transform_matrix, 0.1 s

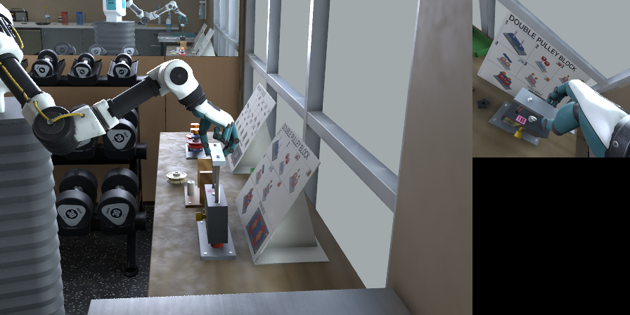R 527 -491 256, 1 3 -100, 96 -26 0, 28, tips 15 23 125, 24 66 126, 6 66 125, -10 43 56, -22 42 51. Base. Camera 59 -1771 661, 36 88 -30, 93 -37 2
matrix: 0.263 0.965 0.009 0.527 0.964 -0.264 0.034 -0.491 0.035 0.000 -0.999 0.256; gripper: 0.028; thumb: 0.015 0.023 0.125; index: 0.024 0.066 0.126; middle: 0.006 0.066 0.125; ring: -0.010 0.043 0.056; little: -0.022 0.042 0.051
base: 0.000 0.000 0.000

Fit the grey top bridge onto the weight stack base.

matrix: 0.263 0.965 0.006 0.527 0.964 -0.263 0.035 -0.491 0.036 -0.003 -0.999 0.254; gripper: 0.034; thumb: 0.015 0.020 0.125; index: 0.024 0.070 0.126; middle: 0.006 0.071 0.125; little: -0.021 0.041 0.052
